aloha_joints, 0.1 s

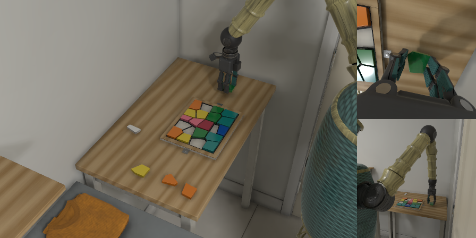R joints 141 18 -5 111 -22 -30 7, 676 -381 53, 0 0 -100, -5 -100 0, 51. Torso joints 635. Base. Camera 28 978 1173, 41 -63 -66, -84 -55 -1
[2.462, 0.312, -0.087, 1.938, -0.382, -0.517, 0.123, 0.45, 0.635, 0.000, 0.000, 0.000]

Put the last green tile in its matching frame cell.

[2.484, 0.322, -0.047, 1.959, -0.451, -0.534, 0.026, 0.44, 0.636, 0.000, 0.000, 0.000]
